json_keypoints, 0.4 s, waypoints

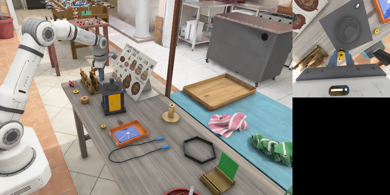R 604 263 202, 1 -1 -100, -61 -79 0, 24. Camera 122 -787 810, 52 66 -55, 80 -60 4
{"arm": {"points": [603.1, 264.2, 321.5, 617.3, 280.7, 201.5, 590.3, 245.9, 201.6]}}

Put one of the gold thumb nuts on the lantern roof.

{"arm": {"points": [602.5, 263.8, 310.4, 609.3, 270.9, 190.3, 597.1, 255.0, 190.4]}}
